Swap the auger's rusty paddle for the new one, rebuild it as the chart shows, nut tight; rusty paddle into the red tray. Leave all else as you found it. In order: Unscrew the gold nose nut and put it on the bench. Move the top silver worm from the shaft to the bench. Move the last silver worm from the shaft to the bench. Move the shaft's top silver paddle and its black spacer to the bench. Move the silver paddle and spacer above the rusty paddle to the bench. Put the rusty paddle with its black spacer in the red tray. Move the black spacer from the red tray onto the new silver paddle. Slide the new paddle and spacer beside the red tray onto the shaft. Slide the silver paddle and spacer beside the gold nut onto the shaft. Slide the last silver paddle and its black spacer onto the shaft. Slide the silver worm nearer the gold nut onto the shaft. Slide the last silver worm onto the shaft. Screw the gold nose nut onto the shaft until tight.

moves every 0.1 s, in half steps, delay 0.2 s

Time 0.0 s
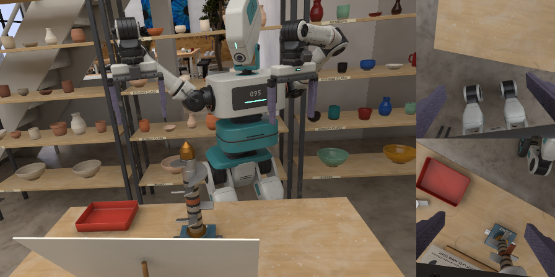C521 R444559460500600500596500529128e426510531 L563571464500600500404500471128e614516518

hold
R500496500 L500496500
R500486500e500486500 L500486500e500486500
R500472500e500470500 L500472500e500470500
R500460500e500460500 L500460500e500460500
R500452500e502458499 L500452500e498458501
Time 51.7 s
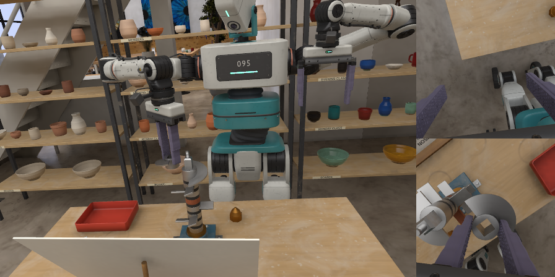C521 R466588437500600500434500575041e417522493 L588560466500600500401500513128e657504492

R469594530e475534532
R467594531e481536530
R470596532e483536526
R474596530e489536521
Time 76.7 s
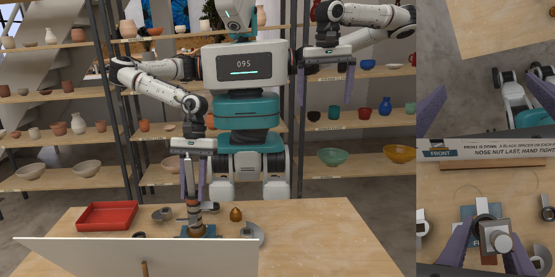C521 R481610420489594467405500530040e428523482 L588560466500600500401500513128e657504492

R501430502
R501424502
R500424500
R500424500e498460513
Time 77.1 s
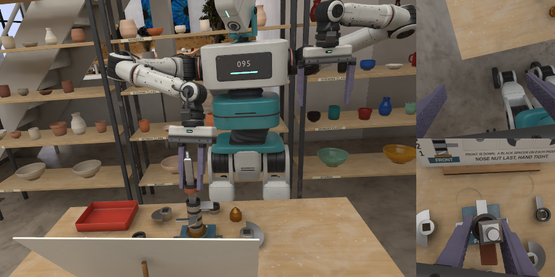C521 R481597420489594467405500530040e427517484 L588560466500600500401500513128e657504492

R500424500
R500422500
R500424500
R497432502500502500500
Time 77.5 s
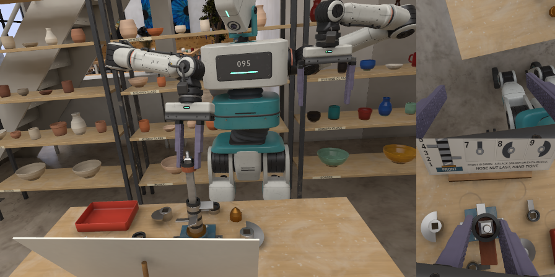C521 R480582420490594467405500530040e427510486 L588560466500600500401500513128e657504492

R491444505500506500500
R478464506500514500500
R465484512500524500500e490486515
R454502516500532500500e486494515
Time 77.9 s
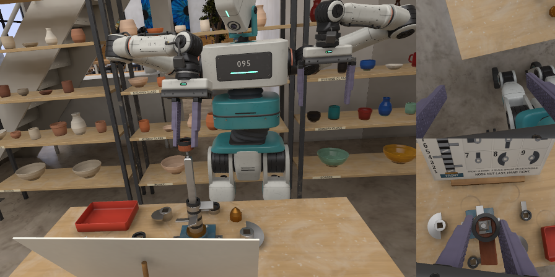C521 R480568421489594467405500532040e427505488 L588560466500600500401500513128e657504492

R447518520500536500500e480502517
R442534523500536500500
R439544523501538502500
R437554526503538501500
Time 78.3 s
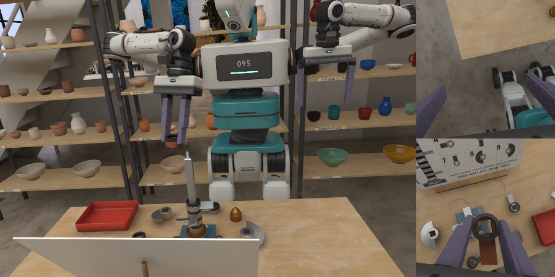C521 R470568424482594471415500552040e424504492 L588560466500600500401500513128e657504492

R430562528500536500500
R425568531500536500500
R424570532500536500500e468528528
R424570532500532500500e471528529
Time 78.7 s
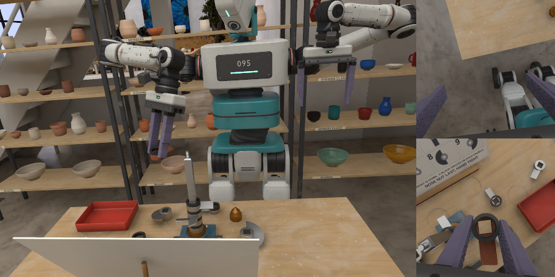C521 R456579429475594477433500574040e418509496 L588560466500600500401500513128e657504492

R424570532500530500500e470532532
R422568530500530500500e474532530
R422568530500530500500
R424570532500528500500
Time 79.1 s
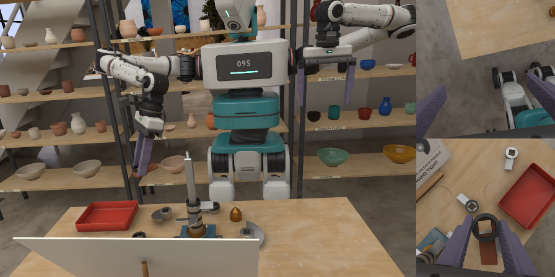C521 R439595436470594484454500589040e411516503 L588560466500600500401500513128e657504492

R424570532501528502500
R425570531501524502500
R424570529500520500500
R426568528498516501500
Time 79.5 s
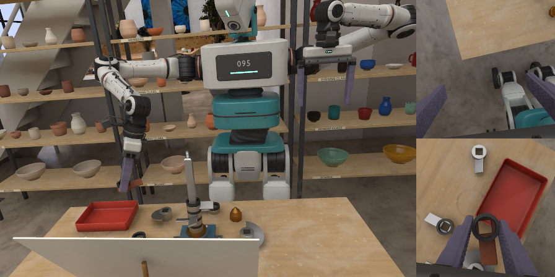C521 R419613444467594493477500597040e405526511 L588560466500600500401500513128e657504492

R432562527498512501500e490518522
R445550521e493512516
R460536515
R477518509500500500500
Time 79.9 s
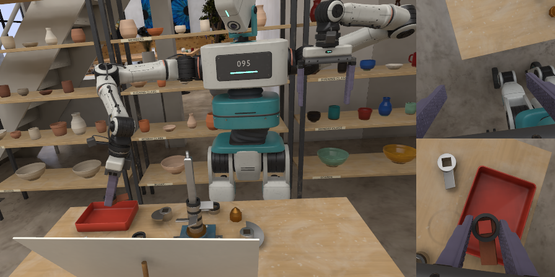C521 R405626450466594496488500599040e403530515 L588560466500600500401500513128e657504492

hold
hold
hold
hold
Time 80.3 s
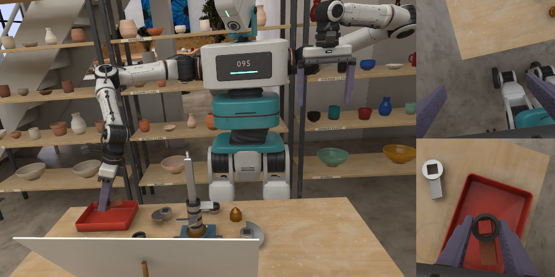C521 R400631452466594496488500599040e402531517 L588560466500600500401500513128e657504492

R502510499
R502522499
R500534500
R500540500e505526492
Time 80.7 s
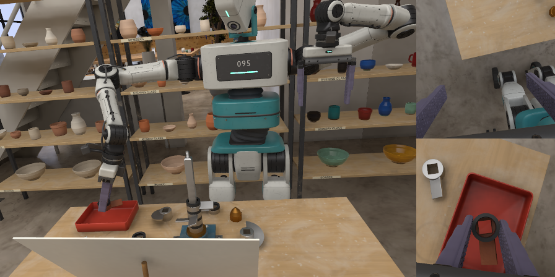C521 R400633452466594496488500599040e402532516 L588560466500600500401500513128e657504492

R501536502
R501528502
R502520499
R500514500
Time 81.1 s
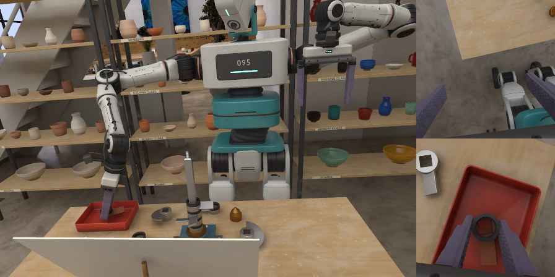C521 R400640452466594496488500599040e403536514 L588560466500600500401500513128e657503492

R500508500
hold
hold
R500502500499500498515
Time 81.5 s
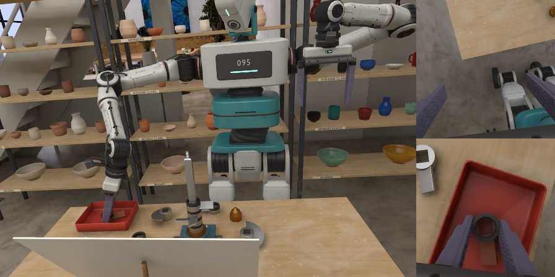C521 R400644452466594496488500599040e404537513 L588560466500600500401500513128e657503492

hold
R500502500500500500500
hold
hold
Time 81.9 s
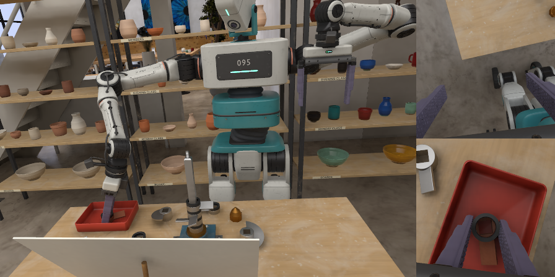C521 R400644452466594496488500599042e404537513 L588560466500600500401500513128e657503492

hold
R500496500
R500488500
R500484500
R500482500
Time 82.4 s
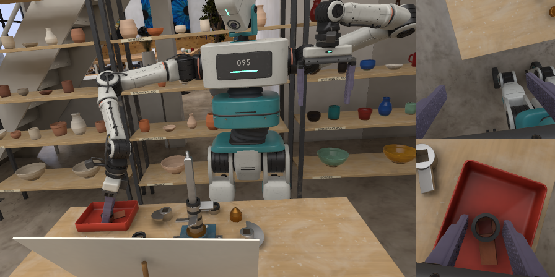C521 R400643452466594496488500599055e403537513 L588560466500600500401500513128e657503492

R500486500
hold
hold
R500500500500500500474
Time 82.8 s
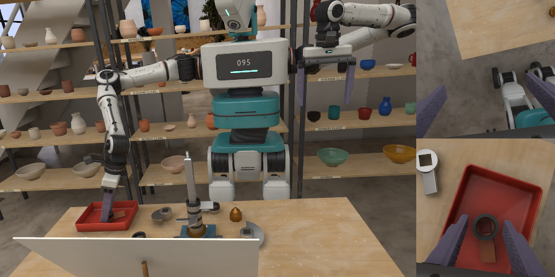C521 R400640452466594496488500599055e403536515 L588560466500600500401500513128e657503492

hold
hold
hold
hold
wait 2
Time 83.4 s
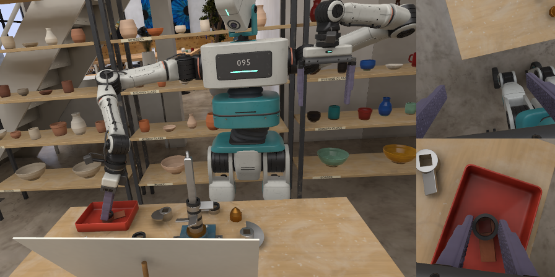C521 R400640452466594496488500599040e403536515 L588560466500600500401500513128e657503492

hold
R500490500
R499478498
R492474491500492500500
R486476480500484500500
R481478472500476500500
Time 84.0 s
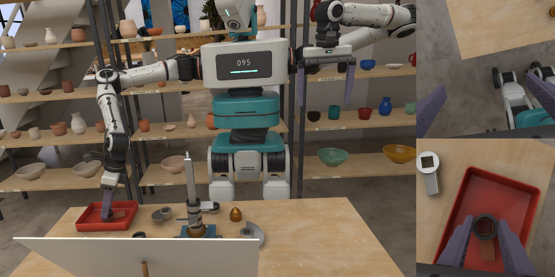C521 R400637451466594495487500599040e402535516 L588560466500600500401500513128e657503492

R478480467500472500500
R475482459500468500500
R470484450500468500500
R464492436498466501500
